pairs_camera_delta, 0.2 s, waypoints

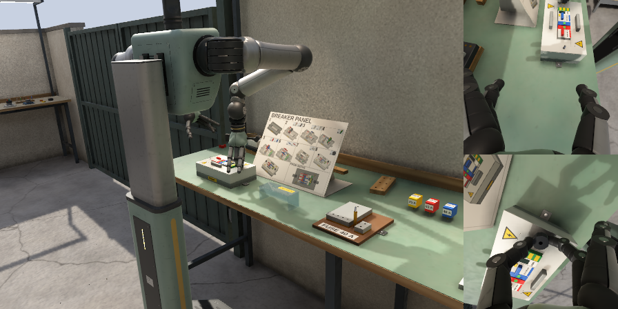R 36 41 1608, 7 95 29, -32 30 -90, 21, tips 0 -20 145, 23 90 139, 0 19 146, -23 88 141. L -151 -107 1904, 50 82 -28, -75 26 -61, 123, tips 0 71 145, 23 -103 129, 0 -70 147, -23 -102 129. Base. Camera 603, -6 -95 -29

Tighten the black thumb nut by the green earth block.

R: position x=+1 y=+0 z=-1 rotation rx=+1.7 ry=+26.0 rz=+8.0 grip=-15 thumb thumb_x=+0 thumb_y=+12 thumb_z=-5 index index_x=+0 index_y=-1 index_z=+1 middle middle_x=+0 middle_y=-16 middle_z=-6 ring ring_x=+0 ring_y=-2 ring_z=+1 | L: position x=+0 y=+0 z=+0 grip=-1 thumb thumb_x=+0 thumb_y=+0 thumb_z=+0 index index_x=+0 index_y=+1 index_z=+0 middle middle_x=+0 middle_y=+0 middle_z=+0 ring ring_x=+0 ring_y=+0 ring_z=+0 | base forward=+0 left=+0 turn_left=+0.0
